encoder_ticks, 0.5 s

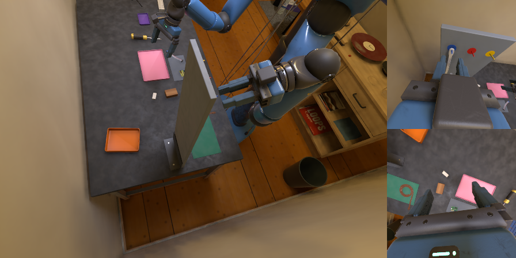R joints -23 25 105 2 -108 166, 571 0 304, 33 17 -93, 61 -79 7, 94. L joints 54 34 143 49 -111 -2, 451 464 596, 92 8 -39, 8 -100 0, 29. Torso joints 745. Camera 625 706 978, -19 -38 -90, -98 14 15
1787,2330,3245,2068,819,3931,94,2664,2434,3680,2600,780,2023,29,745

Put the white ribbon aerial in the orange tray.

1787,2330,3245,2069,819,3931,94,2603,2440,3649,2501,796,2011,23,745
